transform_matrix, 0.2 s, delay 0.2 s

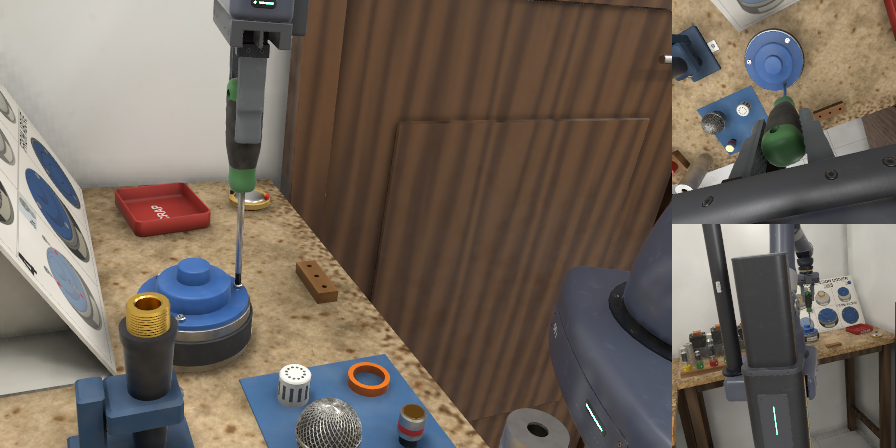R 482 -60 221, 0 0 -100, 31 -95 0, 33. Camera 401 495 392, -1 -91 -42, -99 -3 11
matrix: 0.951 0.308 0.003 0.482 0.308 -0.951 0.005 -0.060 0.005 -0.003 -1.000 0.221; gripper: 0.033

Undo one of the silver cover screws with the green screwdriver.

matrix: 0.328 0.945 0.000 0.479 0.945 -0.328 -0.003 -0.060 -0.002 0.001 -1.000 0.219; gripper: 0.023
